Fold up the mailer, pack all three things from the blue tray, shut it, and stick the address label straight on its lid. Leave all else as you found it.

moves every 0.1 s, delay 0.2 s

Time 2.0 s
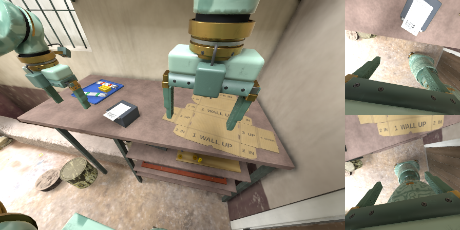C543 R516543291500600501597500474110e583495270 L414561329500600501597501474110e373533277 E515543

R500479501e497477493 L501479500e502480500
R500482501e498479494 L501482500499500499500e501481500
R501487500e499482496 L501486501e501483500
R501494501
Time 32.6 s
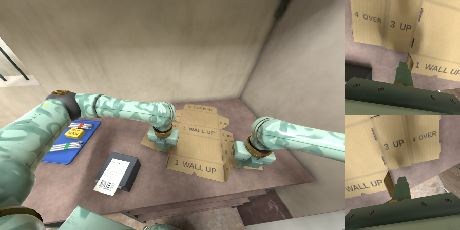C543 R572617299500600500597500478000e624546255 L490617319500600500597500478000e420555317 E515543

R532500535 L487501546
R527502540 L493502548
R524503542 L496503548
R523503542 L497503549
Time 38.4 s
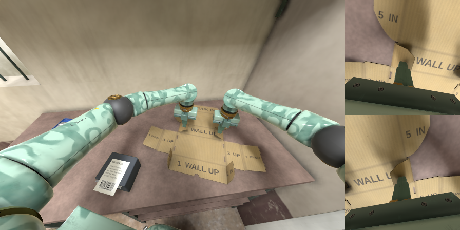C543 R564626347500600499597500477000e590556282 L518625359500600500597500477000e460561317 E515543

hold
R503493499 L497494500
R507484498 L493485501
R516477496e517484495 L484477504
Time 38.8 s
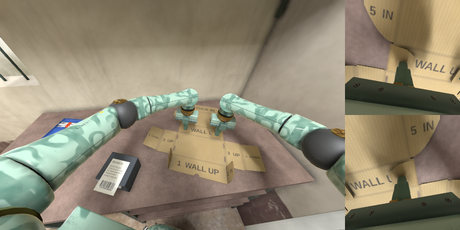C543 R563629347500600500597500477000e589557282 L519629359500600500597500477000e461562317 E515543

R523475493 L475475505
R528479490 L470478504
R527482487 L469482501
R513481480500502500500 L477481490499502500500
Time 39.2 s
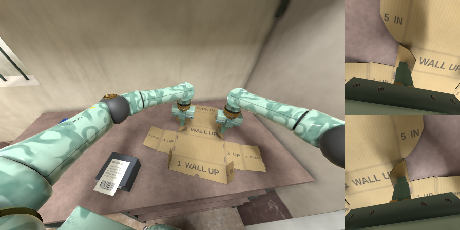C543 R570621345500600500597500477000e596552280 L512620360500600500597500477000e453559319 E515543

R495479475500505500500 L486478479499505501510
R481486476500510500500 L491485477500510501500
R471496480499515500510 L493494481500515500508
R466503483499518500509 L494500484499518500500
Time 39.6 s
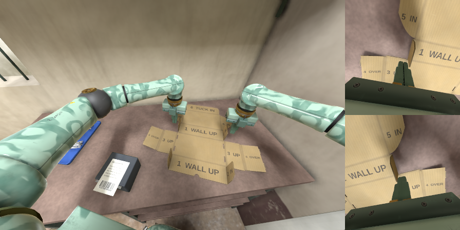C543 R575613337500600501596500473000e607546274 L502612356500600500596500473010e440554321 E515543

R463505485499518500540 L495500484499519500508
R461508488499518499540 L496500483500518500500
R459510491498518498540 L496500483500518500508
R458511494498517498540 L496501483500519500500
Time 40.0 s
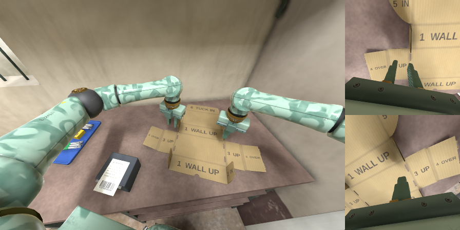C543 R561613329500600500587500450000e605543275 L499611349500600500586500450026e434555320 E516543

R461511495498516498540 L497500483500519500508
R472508496499512498540 L498500483499519500500
R485503497499507499519 L498500482499518500508
R494501499 L498500481500518500500
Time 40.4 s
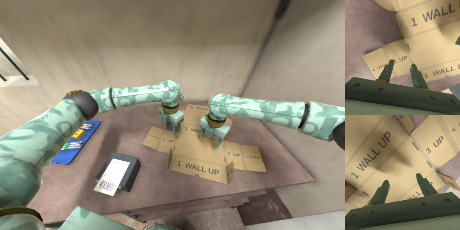C543 R544618326503600496571495430081e593543282 L498611341500600501569500427042e430556319 E515543

L498500481500519500508
L498500481500519500500
L499500480500518500509
L499500480500518500500
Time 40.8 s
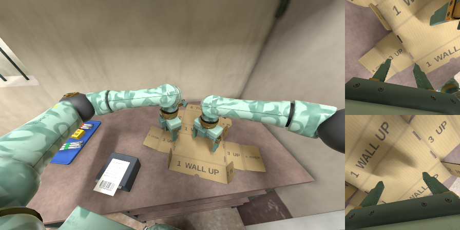C543 R540619326504600495566493425100e589544284 L497611334500600500545500411058e427558318 E515543

L499501479500519500508
L499500478499519500500
L499500478499518500508
L499500478500518500500
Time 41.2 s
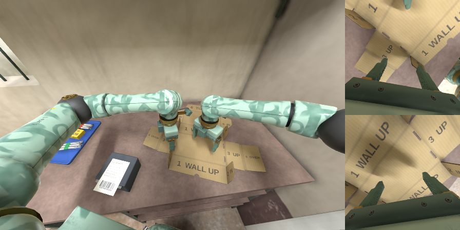C543 R540619326504600495566494425100e589544284 L497611325500600501518501402075e425559318 E515543

L499500478500518500506
L499500479500517500500
L499500482500514500500
L499500489500508500500
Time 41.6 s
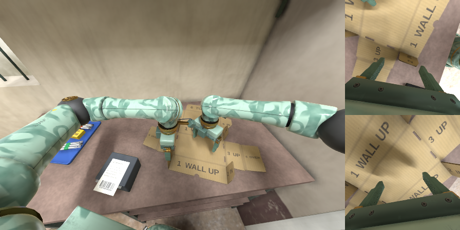C543 R540619326504600495566494426100e589544284 L497612316500600500491500400089e425560317 E515543

L500500495499503500500
hold
L500499500500500500500
L500499500
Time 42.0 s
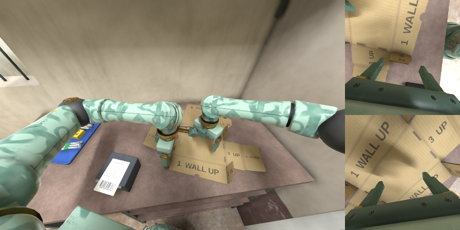C543 R540619326504600495566494426100e589544284 L496612311500600500477500403089e425561317 E515543

hold
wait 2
R500512498 L500506499
R499524498 L500514499
R499527498 L500520500
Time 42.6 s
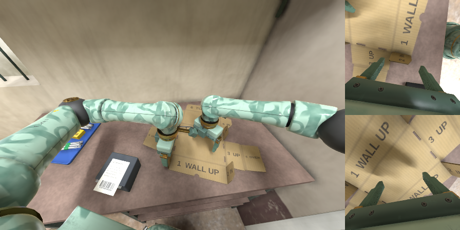C543 R540619326504600495566494426100e589544284 L496612311500600500477500403089e425561317 E515543

R500523499 L500523501
R500518499 L501521503
R500514499 L502517505
R500513499 L502510508
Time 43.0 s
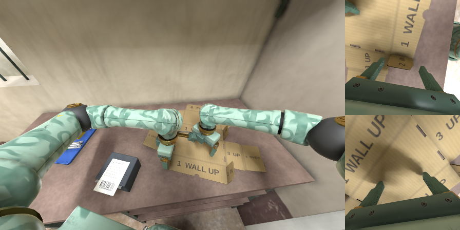C543 R540630325504600495566493426100e588550284 L496620311500600500477500403089e425567315 E515543

R500513499 L502503511
L502496511
L502491509
L502488510
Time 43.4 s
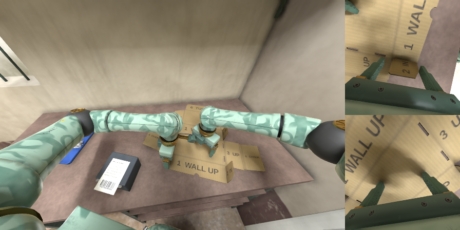C543 R539631327502600498567497425098e589552284 L497625315500600500477500403089e426570315 E515543

L502485512
L503484517e503492504
R501512498496500497500 L504484520
L505486523
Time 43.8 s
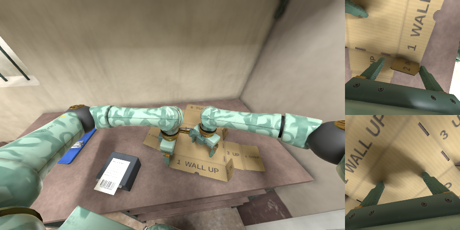C543 R539631327501600499566498425099e589552284 L498620318500600500477500403090e427566317 E515543

L506489525
L506493527
L506498528
L506503528
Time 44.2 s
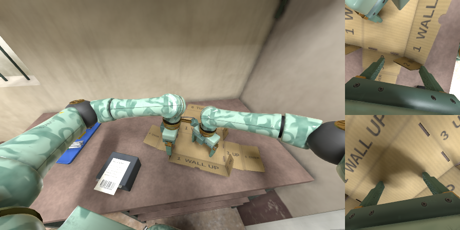C543 R539631327501600499566499425099e589552284 L500613325500600499477499403090e429563318 E515543

L505508526
L503511520
L501513512
L500513506
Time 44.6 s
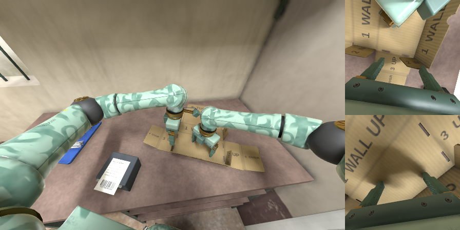C543 R539631327501600499566499425100e589552284 L503612335500600497477497403090e434561320 E515543

hold
hold
hold
L498502503
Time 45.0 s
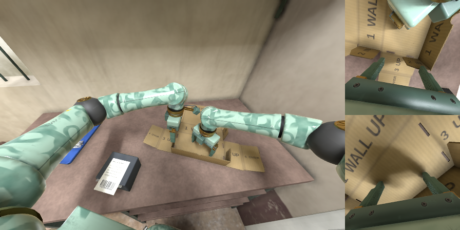C543 R539631327501600499566499425100e589552284 L503612338500600497477497403089e435562320 E515543

L497492504
L497483502
L496480495
L494487484
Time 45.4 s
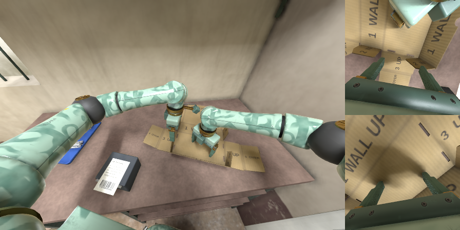C543 R539631327501600499566499425099e589552284 L502609338500600499477498403089e434560319 E515543

L492495475
L491499470e486501497
L491500468
L492501471
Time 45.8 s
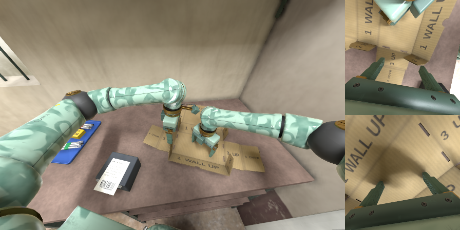C543 R539631327501600499566499425099e589552284 L499605328500600501477501403089e428557319 E515543

L493501476
L496501486
L498501496
hold
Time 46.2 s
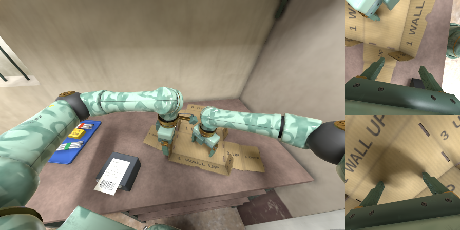C543 R539631327501600499566499425099e589552284 L497605318500600501477501403089e425556319 E515543

L500500501
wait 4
L500501502
hold
L500501502
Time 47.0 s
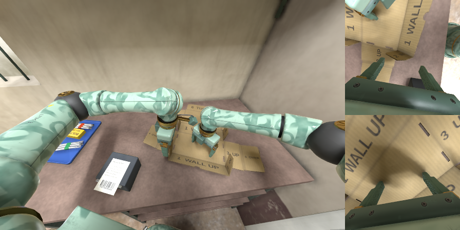C543 R539631327501600499566499425099e589552284 L496605317500600500477500403089e425556319 E515543

hold
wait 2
L504508510500501500518
L507515517500502500500
L506522516500502500500
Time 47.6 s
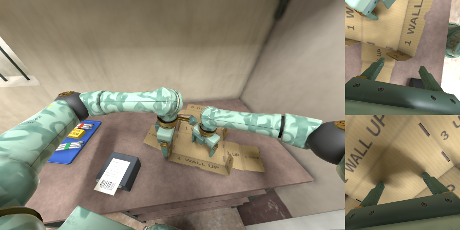C543 R539631327501600499566499425099e589552284 L497606319500600500476500403104e426557319 E515543

L504525511
L502519510
L503509510
L504500512
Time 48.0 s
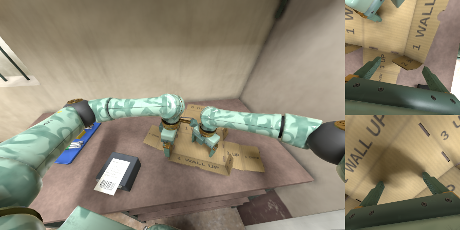C543 R539631327501600499566499425099e589552284 L499615324500600500475500403107e428563318 E515543

L504496515
L504495520
L505496523501500500488
L506500524e510503501
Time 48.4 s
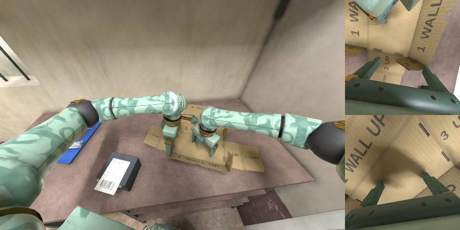C543 R539631327501600499566499425100e589552284 L500614329500600499474499403108e430563318 E515543

L506504524502500499494
L504507519
L503509513
L501509508
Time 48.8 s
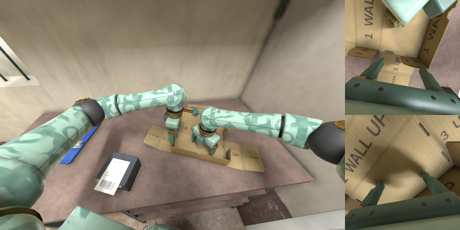C543 R539631327501600499566499425099e589552284 L502613338500600499474499403090e434563319 E515543

hold
hold
hold
R501497497
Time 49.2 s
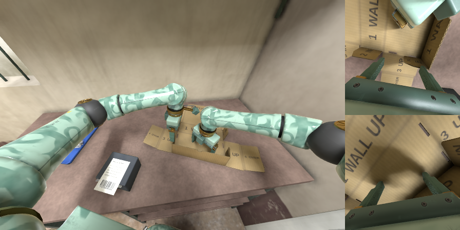C543 R539631327501600499566499425099e589552284 L503613340500600498474498403090e435563319 E515543

R500481497496500497500
R499463499497501498500
R499454498
R497461492499501499500
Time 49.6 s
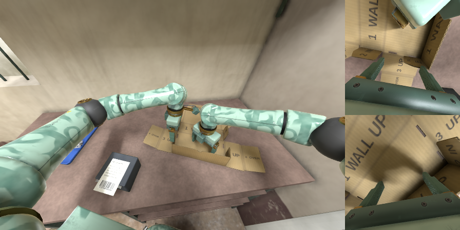C543 R539625326503600497566496425100e589549284 L503613339500600497474497403091e435563318 E515543

R495473484499501499500
R494486477
R494498474
R495516480
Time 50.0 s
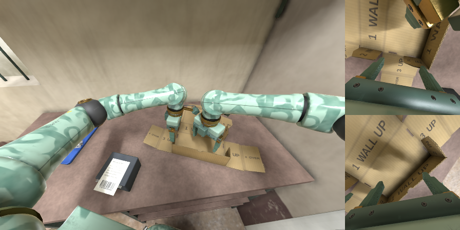C543 R538610321504600496565495424100e591538283 L503613340500600498474498403090e435563319 E515543

R497530491
R499536500
R501535505
R501529505
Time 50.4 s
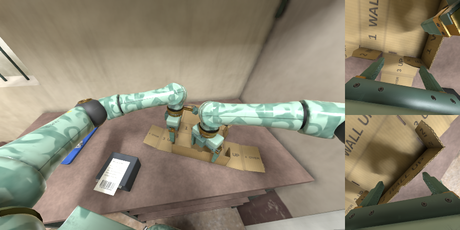C543 R536619314504600496564494424100e592540283 L503613340500600498474498403090e435563319 E515543

R501523504
R501518503
R500515501 L500503501
R501514500 L500495503
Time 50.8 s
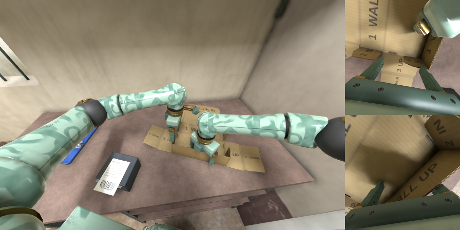C543 R536630316504600495564494424099e590549283 L503613340500600498474498403090e435563319 E515543

R501514500 L501486509502500500506
L504486520501499500500
L508494530501499500514
L511503540
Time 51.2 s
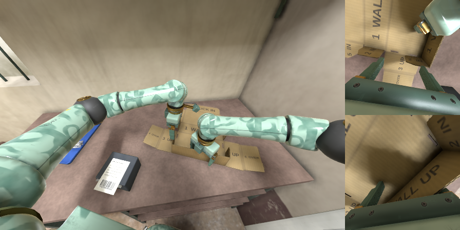C543 R536631316502600499565498424098e592550283 L503609342500600500474500403096e435561320 E515543

L512508545500499500504
L510509538
L507507528501499499500
L504504516
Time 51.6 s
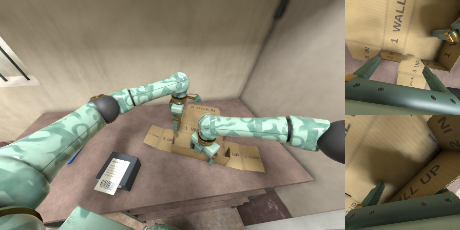C543 R536631316501600499565498424098e592550283 L508610358499600499476499403110e446560320 E515543

L501502507
hold
hold
hold
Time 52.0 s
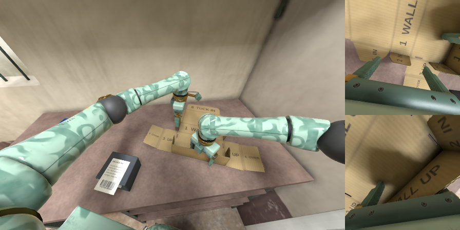C543 R536631316501600499565498424098e592550283 L509611364500600500476500403110e452560320 E515543

hold
L500502503
hold
L500502502
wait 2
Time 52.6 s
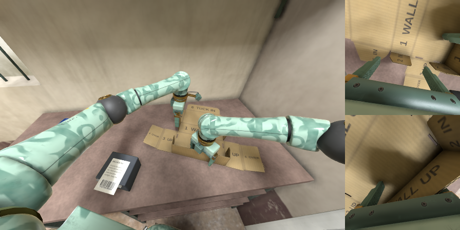C543 R536631316501600499565498424098e592550283 L509612364500600500476500403110e452560320 E515543

hold
L498509501500501500500
L498518501
L498528500500501500500
L498531498
L498523494
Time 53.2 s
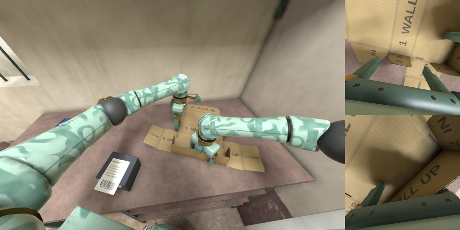C543 R536631316501600499565498424098e592550283 L509615363500600500475500403110e452562319 E515543

L497510491
L497501493
L498496495
L498492493
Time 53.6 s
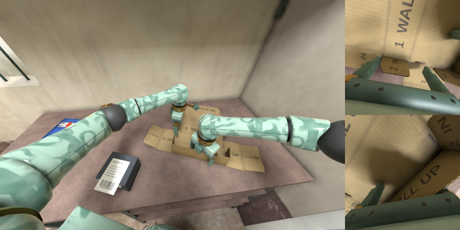C543 R536631316501600499564499424098e592550283 L508624360500600501475501403110e450567318 E515543

L497488491
L496487487497500501500
L495488484
L495489481494501501500
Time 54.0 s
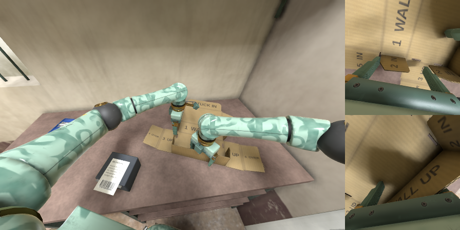C543 R536631316501600499565499424098e592550283 L507619358500600502475502403110e445565319 E515543

L494490479492501502500
L494493478492500503500
L494496478493500502486
L493502478495500501500
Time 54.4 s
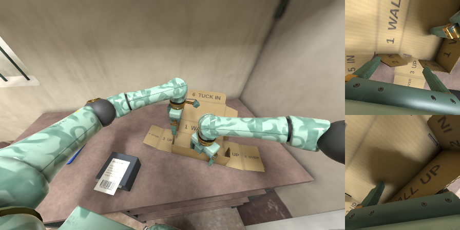C543 R536631316501600499565499424098e592550283 L505613351500600499475499403110e442562320 E515543

L493507479499500500475
L495512483501500500500
L497513489502500499495
L498512496
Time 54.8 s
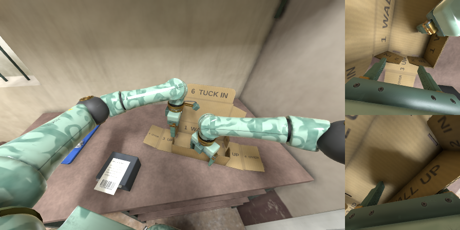C543 R536631316501600499565499424099e592550283 L503612342499600499475498403078e435562320 E515543

L498511500
L499511500498501501500
L499511501
hold
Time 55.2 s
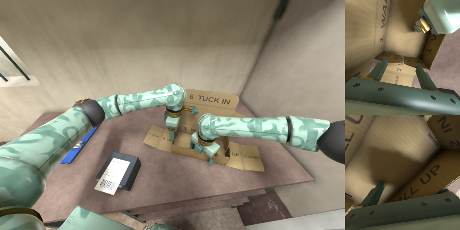C543 R536631317501600499565499424099e592550283 L502613340501600501475501403072e434563319 E515543

hold
R501498499
R501482499
R499463499
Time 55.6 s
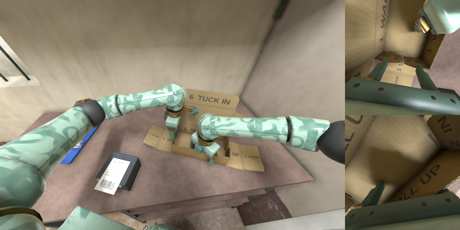C543 R536630316502600498564497424100e592550283 L503613340501600501475501403072e434563319 E515543

R500453498
R506456497499498500500
R515464497499496500500
R530478495500492501500
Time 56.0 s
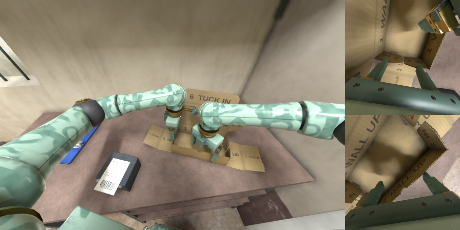C543 R537613315503600497565495425100e594537282 L503613340501600501475502403073e434563319 E515543

R542490494501488502500
R548497493501486502500
R548499493501486501487
R548500495502486501500
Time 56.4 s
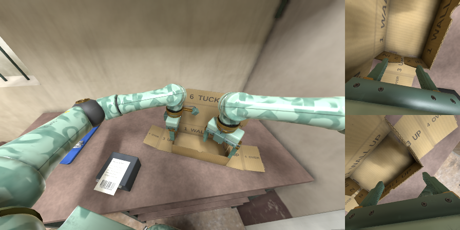C543 R550606312502600498575498434100e604534276 L502613340501600502475502403072e433563319 E515543

R548503497503486501467
R549508501505487501500
R549510505507487500463
R549512506508487500500
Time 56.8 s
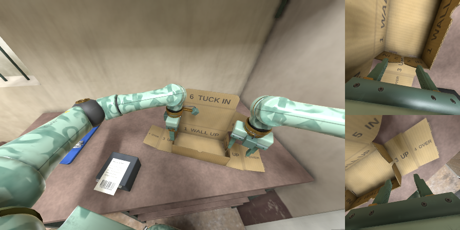C543 R574607310499600504588503453053e623539258 L502613340501600502475502403073e433563319 E515543

R549513506508488501476
R548515504508490501500
R545517502508492502500
R541520500509496503500
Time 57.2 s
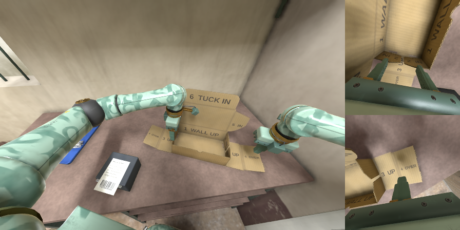C543 R595613311495599516595509471000e632545242 L502613340501600502475502403073e433563319 E515543

R535521498508499504500
R522514498506501503500
R510507499
hold
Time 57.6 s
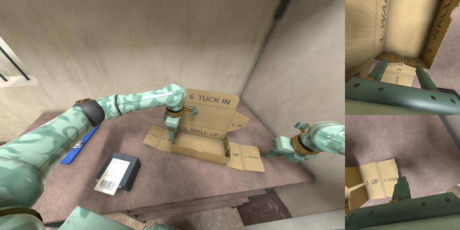C543 R609620311490596526595517475000e635549232 L502613340501600502475502403073e433563319 E515543

R500502502
hold
hold
R500500501
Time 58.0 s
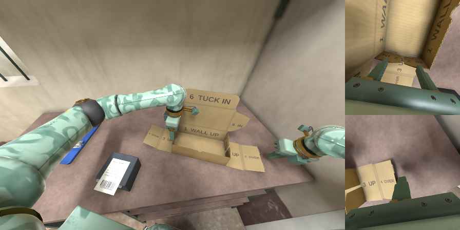C543 R610621310490596528595517475000e635549230 L502613340501600502475502403073e434563319 E515543

hold
hold
R500501502
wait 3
R498510502
R496520503
R496522503500499500500
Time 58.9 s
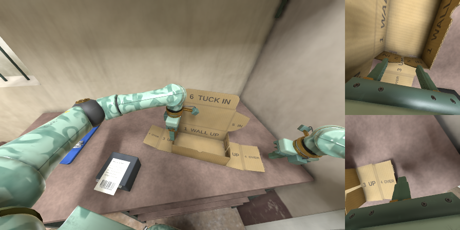C543 R610621311490596528595517475000e635549230 L502613340501600502475502403073e434563319 E515543

R496518502
R494510503
R491504503
R491501503
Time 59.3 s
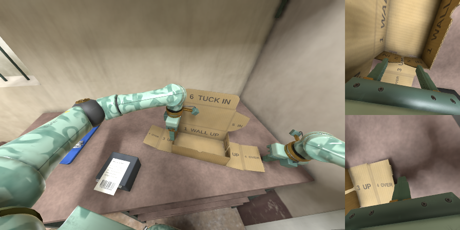C543 R608629311489596528595518476000e634553232 L502613340501600501475502403072e433563319 E515543

R492499503
R493494503501500502500
R491489504503500505500
R488484505504500507500
